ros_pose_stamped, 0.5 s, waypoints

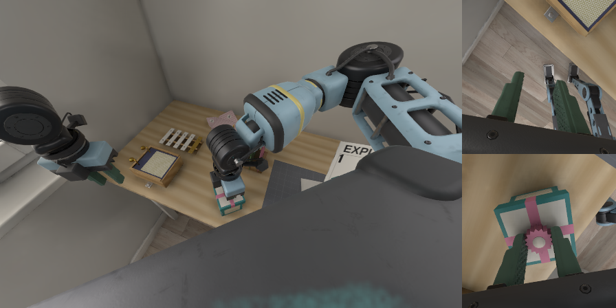R 339 -94 917, 0 1 -100, -100 3 0, 29. L 448 195 1002, 0 -1 -100, -26 -96 1, 36. Base. Head -22 53. Camera 153 -28 1363, 56 -22 -80, -37 -93 0
right_pose: {position: {x: 0.3393, y: -0.0939, z: 0.9167}, orientation: {x: -0.696, y: 0.718, z: 0.004, w: 0.001}}
right_gripper: {position: 0.0287}
left_pose: {position: {x: 0.4485, y: 0.1955, z: 1.0018}, orientation: {x: 0.991, y: -0.133, z: 0.002, w: 0.004}}
left_gripper: {position: 0.0358}
base: {forward: 0.0000, left: 0.0000, turn_left: 0.000}
head: {pan: -0.379, tilt: 0.919}

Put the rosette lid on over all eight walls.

right_pose: {position: {x: 0.3388, y: -0.0924, z: 0.9144}, orientation: {x: -0.696, y: 0.718, z: 0.003, w: 0.001}}
right_gripper: {position: 0.0254}
head: {pan: -0.377, tilt: 0.917}
